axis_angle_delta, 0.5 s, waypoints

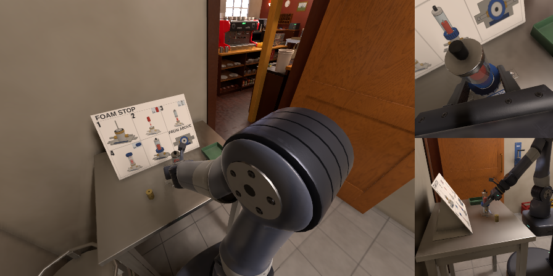R 468 49 66, 74 -6 -67, -9 -100 -1, 54. Camera 18 117 580, 70 -33 -63, -43 -91 0

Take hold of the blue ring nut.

position: 0.0 -0.1 0.0; rotation: -0.01 0.00 -1.00 56.6; gripper: 4.5
